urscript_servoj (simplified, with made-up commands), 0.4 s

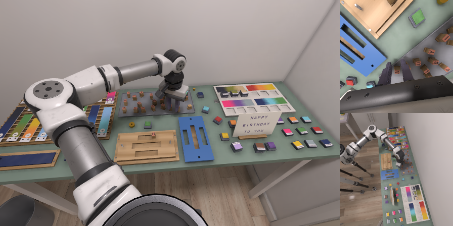R joints -35 100 94 102 81 84 -29, 724 -139 63, -1 0 -100, 61 80 0, 25. Torso joints 581. Base. Head -13 48. Camera 247 -17 571, 65 -15 -74, -22 -98 0
servoj([-0.6101, 1.7440, 1.6481, 1.7842, 1.4085, 1.4669, -0.5080])
rq_move(197)
set_torso([0.581])
set_base([0.000, 0.000, 0.0000])
set_head([-0.2211, 0.8363])

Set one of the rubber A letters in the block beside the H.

servoj([-0.3310, 1.7338, 1.7147, 1.4069, 1.3840, 1.4550, -1.1312])
